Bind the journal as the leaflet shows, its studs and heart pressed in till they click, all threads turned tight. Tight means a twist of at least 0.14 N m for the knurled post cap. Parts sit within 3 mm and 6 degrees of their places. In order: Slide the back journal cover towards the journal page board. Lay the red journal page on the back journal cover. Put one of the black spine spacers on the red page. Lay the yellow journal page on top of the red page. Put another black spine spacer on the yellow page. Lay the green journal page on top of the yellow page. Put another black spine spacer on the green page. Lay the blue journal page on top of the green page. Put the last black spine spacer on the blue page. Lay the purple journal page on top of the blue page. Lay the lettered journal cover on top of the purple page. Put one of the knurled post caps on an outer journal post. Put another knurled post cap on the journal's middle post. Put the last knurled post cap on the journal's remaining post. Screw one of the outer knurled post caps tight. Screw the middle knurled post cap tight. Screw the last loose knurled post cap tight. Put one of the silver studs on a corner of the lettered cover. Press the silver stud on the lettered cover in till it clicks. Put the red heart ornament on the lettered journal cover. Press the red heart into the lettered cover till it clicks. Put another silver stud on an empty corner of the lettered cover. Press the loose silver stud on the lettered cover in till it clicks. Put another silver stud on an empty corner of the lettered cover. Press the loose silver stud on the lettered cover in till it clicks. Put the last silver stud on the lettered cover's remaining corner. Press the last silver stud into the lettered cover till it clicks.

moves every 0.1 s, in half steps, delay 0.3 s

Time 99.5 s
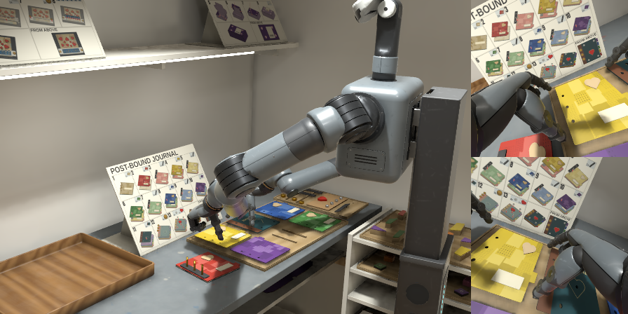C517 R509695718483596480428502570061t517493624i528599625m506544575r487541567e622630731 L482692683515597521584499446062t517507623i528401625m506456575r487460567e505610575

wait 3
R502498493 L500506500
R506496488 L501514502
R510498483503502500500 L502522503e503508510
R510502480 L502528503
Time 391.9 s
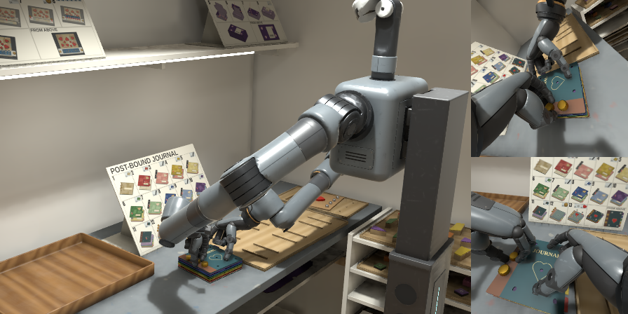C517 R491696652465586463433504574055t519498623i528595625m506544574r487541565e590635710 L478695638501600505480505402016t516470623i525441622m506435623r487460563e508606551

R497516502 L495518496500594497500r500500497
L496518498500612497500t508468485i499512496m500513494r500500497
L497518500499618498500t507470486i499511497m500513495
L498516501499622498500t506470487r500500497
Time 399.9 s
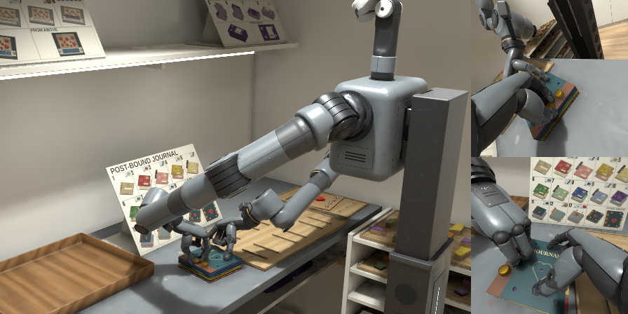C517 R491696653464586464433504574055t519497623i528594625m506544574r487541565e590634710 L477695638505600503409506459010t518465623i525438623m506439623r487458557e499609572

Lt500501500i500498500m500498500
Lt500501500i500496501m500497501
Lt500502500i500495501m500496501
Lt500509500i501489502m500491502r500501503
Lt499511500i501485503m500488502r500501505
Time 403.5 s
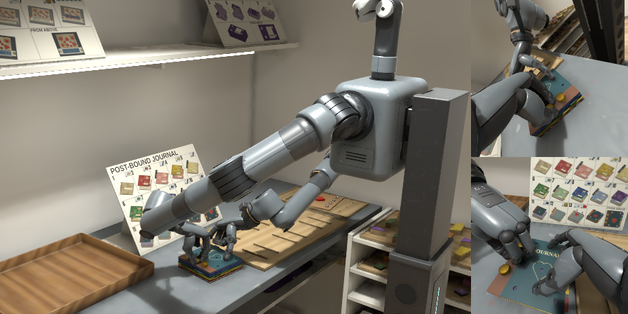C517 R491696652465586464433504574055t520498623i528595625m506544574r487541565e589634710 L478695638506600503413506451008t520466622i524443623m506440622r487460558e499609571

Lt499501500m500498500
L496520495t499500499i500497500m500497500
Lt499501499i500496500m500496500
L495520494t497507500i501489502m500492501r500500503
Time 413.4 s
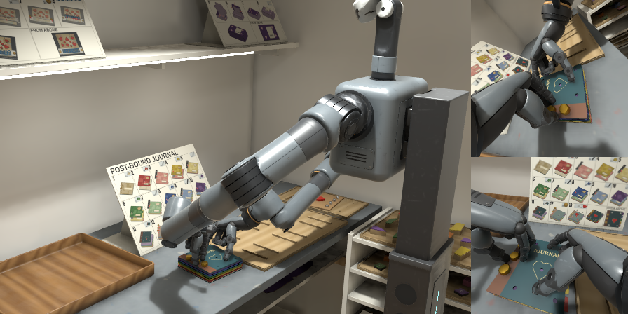C517 R491696652464586463433504574055t520498623i528595625m506544574r487541565e589634710 L478694639503600507475507404013t516471624i524442625m506441623r487460566e509606550

L494524492498540501500r500500497
L494524492497560500500r500500497
L494524495497566500500
L494524495498568501500r500499497
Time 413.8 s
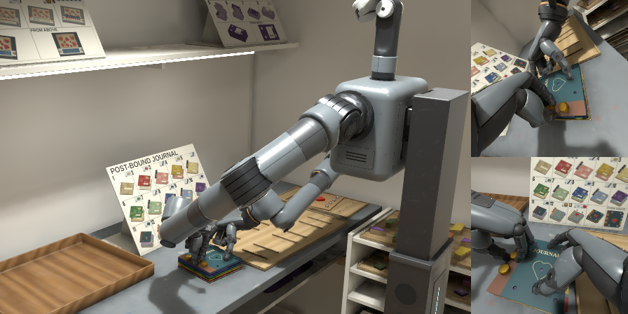C517 R491696652464586463433504574055t520498623i528595625m506544574r487541565e589634710 L478694638502600506467507406009t515468623i524445624m506440624r487460562e508606551

L494524495498570501500
L494524495498570501500
L493524498498570501500r500499498
L493522498497556502500t502478492i499511496m500509496r500499499
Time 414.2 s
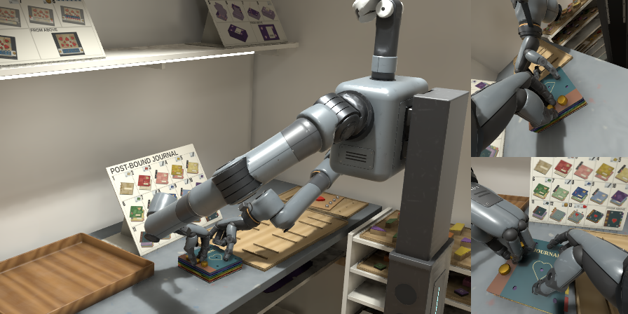C517 R491696652464586464433504574055t520498623i528595625m506544574r487541565e589634710 L478695638505600505424507436009t517468623i524445624m506441623r487459558e502609564

L496522498497530502500t500498500i500501500m500501500r500500501
Lt499501500i500500499m500499500
Lt498501499i500499499m500498500r500501501
Lt499500499i500498500m500497500
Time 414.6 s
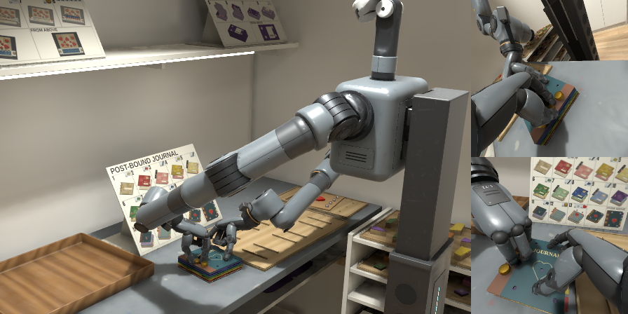C517 R491696652464586464433504574055t520498623i528595625m506544574r487541565e589634710 L478695638506600502406507468010t519469624i524444625m506441623r487458557e498609575

Lt499501499i500497500m500497500
Lt499506500i501487501m500491501r500501503
Lt498508500i502482501m500490501r500501505
Li502481502m500489502r500501506
Lt499502500i502481502m500489502r500500505
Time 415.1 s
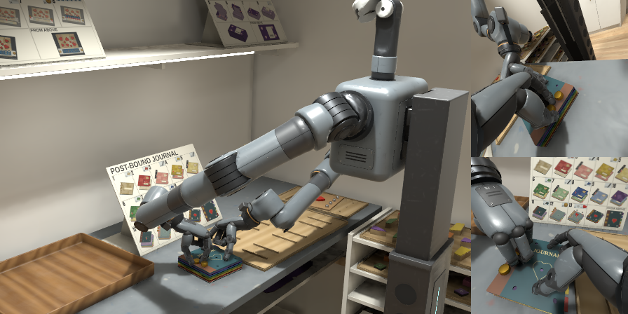C517 R491696652464586464433504574055t520498623i528595625m506544574r487541565e590634710 L478695638506600502405506468015t518472623i524443623m506438623r487459558e498609575

L503516498500486500500t500498500i501484503m500491503
L503514498498452501500t500497500i501486503m500491503r500500502
L503514498497424502500
L503516498498414501500r500500501
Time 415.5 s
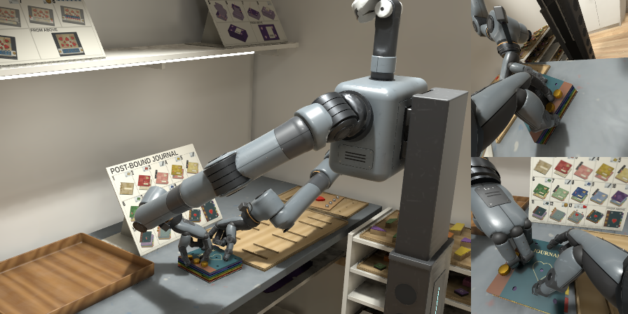C517 R491696652464586464433504575055t520497623i528594625m506544574r487541565e590634710 L477695638506600502406506467031t517479623i526431623m506431623r487460565e498609574

L502518499498412501500i500495501m500497502
L498522501497410502500i500498501
L497522500497426502500t500496500i500503500m500503501
L495522496497460502500i499506499m500504500
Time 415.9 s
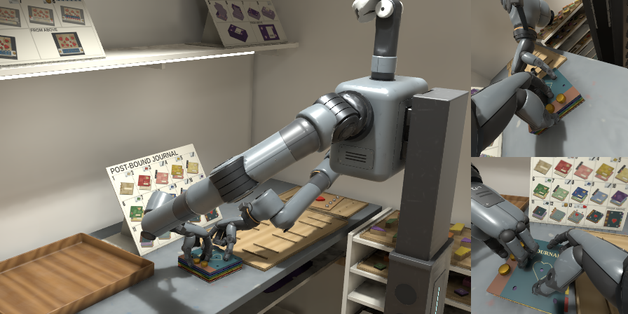C517 R491696652465586464433504574055t520498623i528595625m506544574r487541565e590634710 L478695638505600505437507423036t517476623i526423625m506425624r487460566e505608557

L492524496497488502500i499507499m500505500
Lt500497500m500505500
Lm500504500
Lm500504500
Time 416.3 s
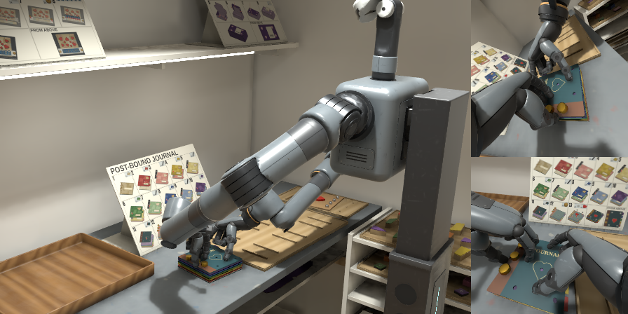C517 R491696652465586463433504574054t520498624i528595625m506544574r487541565e589634710 L479695639503600507474507404032t517474623i526426625m506427624r487460567e509606550

Lt500496500i500505500m500504500
Lm500504500
Lt500496500m500504501
Lt500495500m500504501
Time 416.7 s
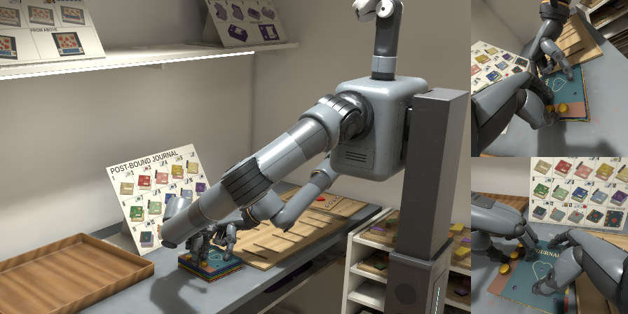C517 R491696652464586463433504574055t520498624i528595625m506544574r487541565e590634710 L479695639502600506474507404029t517474624i526427625m506430624r487460567e509606550

Li499506500m500504501
Lt500494499i499506499m500505500
Lt500493500i499506500m500505500
Lt500496500i499507500m500505500
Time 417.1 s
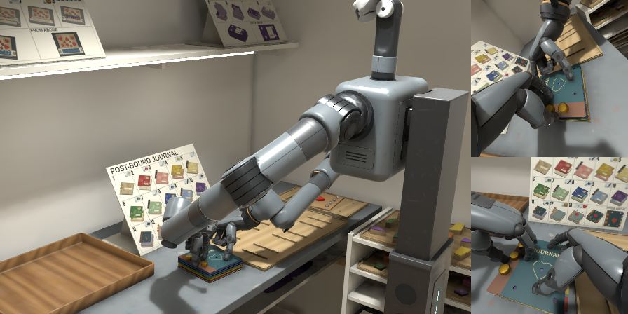C517 R491696652464586463433504574055t520498624i528595625m506544574r487541565e590634710 L478694639502600506474507404026t517473624i526427625m506434624r487460567e509606550

Lt500499500m500505500
Li499508499m500501500
Li499509499
Li499509499m500499500
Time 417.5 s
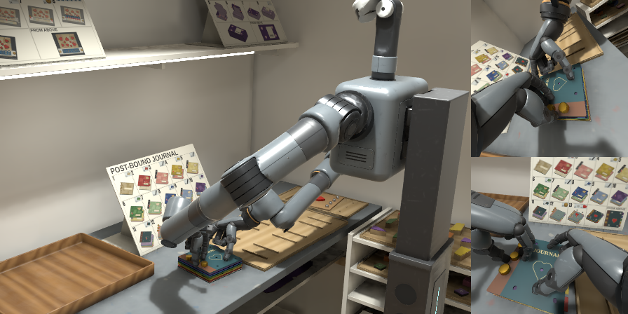C517 R491696652464586463433504574055t520498624i528595625m506544574r487541565e590634710 L478694639502600506474507404020t517471625i525431626m506439625r487460567e509605550

Li499509499
Li499510499
Li499511498
Lt500498499i499512498
Li499513498
hold
Lt500496499i499511497m500501499
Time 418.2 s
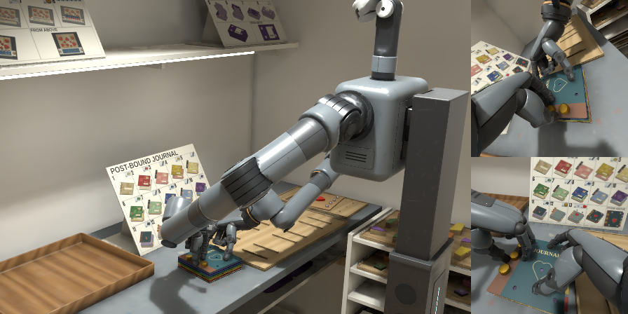C517 R491696652464586463433504574055t520498624i528595625m506544574r487541565e590634710 L478694639503600507474508404020t517473625i525435627m506439625r487460567e509606550

Lt501483496i499515495m500507497r500500499
Lt503469489i498522491m500513494r500500497
R497516502 L495526486t505458481i498528488m500517491
R498516504 L496526491496514501500t505461482i498522490m500515492r500500497
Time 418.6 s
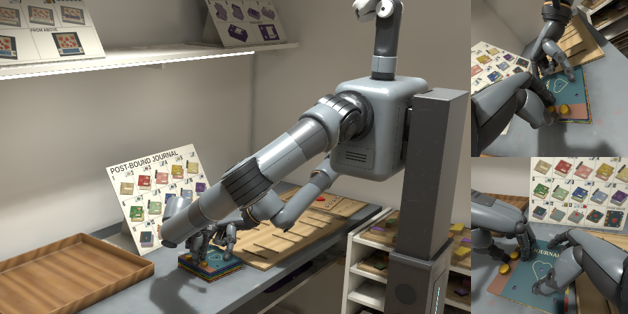C517 R491696652464586463433504574055t520498624i528595625m506544574r487541565e589634710 L478694639503600507474508404019t517474624i525436627m506441624r487460566e509606550

L495524494497540502500m500516492r500500497
L494524492498558501500r500500497
L492524493497566500500r500500497
L492522496497568500500
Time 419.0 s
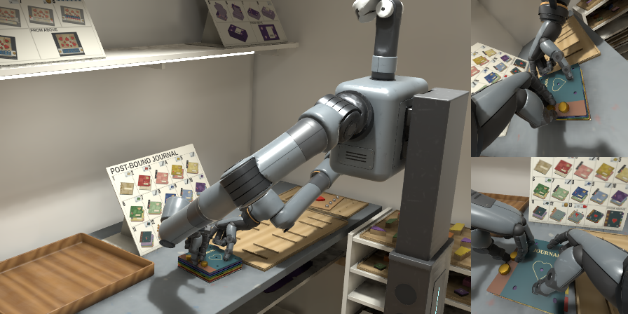C517 R491696652464586463433504574055t520498624i528595625m506544574r487541565e589634710 L478694639503600506467507406009t516469623i524445624m506441623r487460563e508606551

L492522496498570501500r500499497
L492522496498570501500
L493522498498568501500
L493522498498556501500t502466484r500499498
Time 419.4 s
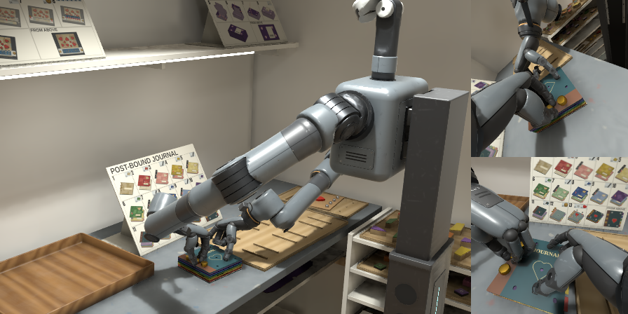C517 R491696652464586464433504574055t520498624i528595625m506544574r487541565e589634710 L478695638505600504428507431007t519467623i524447623m506441623r487460560e503608561

L495522496498532501500
hold
hold
hold
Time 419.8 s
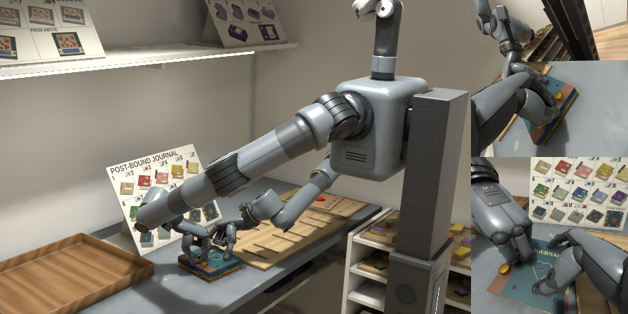C517 R491696652464586464433504574055t520498624i528595625m506544574r487541565e590634710 L478695638506600502405507468006t523466623i524446624m506442623r487458557e498609575

Lt500472488i499513494m500512494r500499500
Lt499489497i500505498m500505498
Lt500501500i500499500m500499500r500501500
Lt500501500r500501500
Lt500502499i500497500m500498500
Lt499502500i500496501m500497501
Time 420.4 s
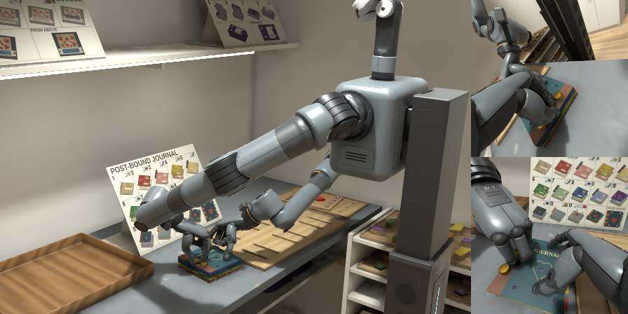C517 R491696652464586464433504574055t520498624i528595625m506544574r487541565e590634710 L478695638506600502405506469007t523467623i524446623m506442623r486457556e498609575

Lt499505500i501492502m500494501r500500501
Lt496510501i502483503m500487502r500501505
Lt494510501i502479503m500485502r500501507
Lt495504500i502478502m500485502r500501507
L502518499t497500500i502478502m500487502r500500505
